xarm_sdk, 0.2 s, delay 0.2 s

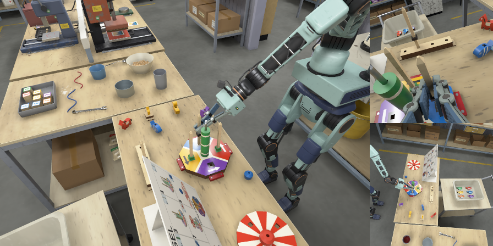R 647 42 119, 81 0 -58, 0 -100 0, 9. Base. Camera 915 628 743, -24 -69 -68, -93 36 -3
arm.set_servo_cartesian([646.5, 41.8, 118.7, -179.7, -54.2, -0.3])
arm.set_gripper_position(53)
base.move(0.0, 0.0, 0.0)

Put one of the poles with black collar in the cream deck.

arm.set_servo_cartesian([646.4, 42.0, 104.9, -179.6, -54.2, -0.4])
arm.set_gripper_position(0)
base.move(0.1, 0.0, 0.0)
